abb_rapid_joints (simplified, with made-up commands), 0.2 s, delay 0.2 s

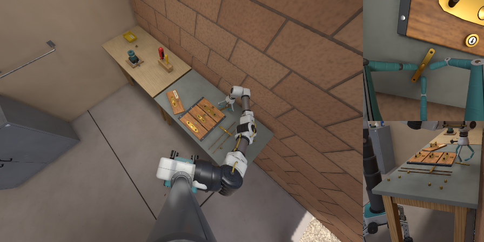R joints 61 27 -51 37 -125 83 143, 690 -306 5, 0 0 -100, 77 63 -1, 32, tips 0 -22 167, 20 12 167, -19 12 168. Torso joints 465. Base. Camera 35 3 1124, 35 8 -93, 21 -98 0
MoveAbsJ [61.1,27.5,-51.1,36.9,-124.6,83.1,143.4], v10, fine, tool0;
g_MoveTo 32.4;
Set_thumb [0.0,-22.4,167.2];
Set_index [19.6,11.6,167.4];
Set_middle [-19.4,11.6,167.6];
Set_torso [465.2];
Set_base [0.0,0.0,0.0];

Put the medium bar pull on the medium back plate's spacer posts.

MoveAbsJ [60.8,25.3,-50.9,31.3,-125.0,79.6,140.8], v150, fine, tool0;
Set_thumb [0.0,-22.4,167.1];
Set_index [19.8,11.5,167.3];
Set_middle [-19.5,11.6,167.5];
